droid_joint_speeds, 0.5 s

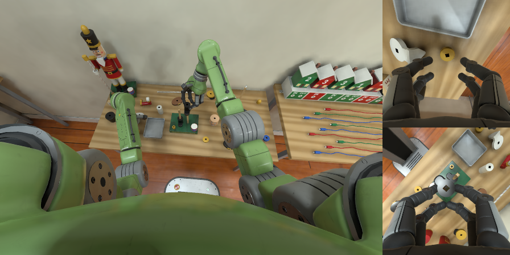R joints -20 13 73 14 73 -139 33, 505 43 212, -25 25 -94, 71 71 0, 27, tips 19 -21 146, 18 22 146, -18 7 142, -18 -7 142. L joints 20 -17 43 76 33 -126 32, 416 372 58, -4 20 -98, -98 -18 0, 53, tips 19 35 147, 18 -34 146, -18 -34 147, -18 34 147. Torso joints 700. Base. Camera 95 6 805, 43 3 -90, 8 -100 0

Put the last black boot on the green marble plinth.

[0.01, -0.02, -0.06, 0.04, -0.04, 0.06, -0.06, 0.90, 0.000, 0.000, 0.000, 0.000, 0.000, 0.000, 0.000, 0.000, 0.000, 0.000, 0.000, 0.000, 0.00, 0.00, 0.00, 0.00, 0.00, 0.00, 0.00, 0.58, 0.000, 0.000, 0.000, 0.000, 0.000, 0.000, 0.000, 0.000, 0.000, 0.000, 0.000, 0.000, 0.000, 0.000, 0.000, 0.000]
